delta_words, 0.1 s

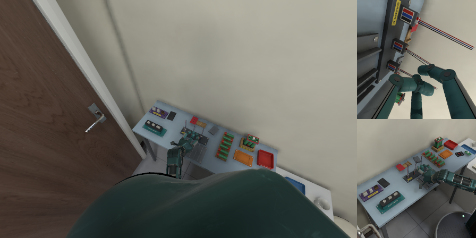R 102 742 397, 58 20 79, 19 -98 11, 14, tips 0 22 121, 10 6 151, -11 6 152. Base. Head -35 55. Camera 824, 0 82 57, 100 0 0

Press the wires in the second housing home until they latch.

R right 4 up 10 near 7 tipnear 1 cw 6 tipleft 7 open 1t500500498i500500500m501500500 B500500500
